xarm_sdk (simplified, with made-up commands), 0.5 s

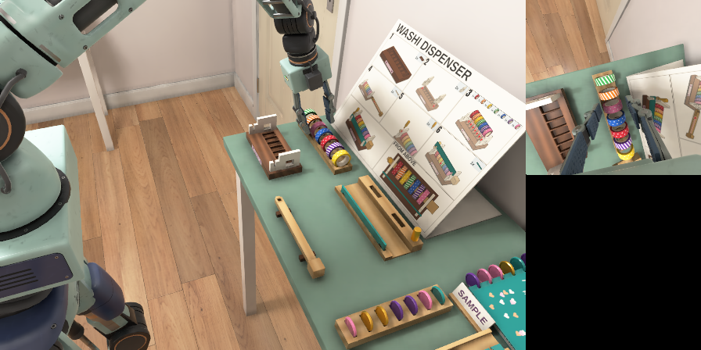R 636 276 59, 27 1 -96, 96 0 27, 54. Base. Camera 212 -503 672, 25 70 -67, 94 -34 0
arm.set_servo_cartesian([635.6, 276.3, 58.9, 164.2, -0.2, 90.3])
arm.set_gripper_position(335)
base.move(0.0, 0.0, 0.0)

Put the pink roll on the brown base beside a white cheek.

arm.set_servo_cartesian([636.1, 275.9, 43.6, 164.1, -0.3, 90.3])
base.move(-0.3, -0.2, 0.0)
